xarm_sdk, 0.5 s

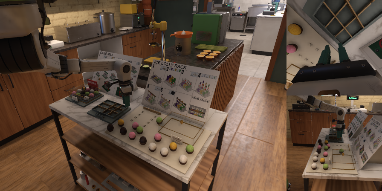R 792 260 889, 0 0 -100, 30 95 0, 28. Base. Camera 279 -555 1450, 55 69 -47, 77 -64 -4
arm.set_servo_cartesian([792.2, 259.5, 888.9, 180.0, -0.2, 162.4])
arm.set_gripper_position(253)
base.move(0.0, 0.0, 0.0)

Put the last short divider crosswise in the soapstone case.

arm.set_servo_cartesian([860.5, 199.0, 888.1, 179.8, -0.1, 124.8])
base.move(-0.1, 0.0, 0.0)
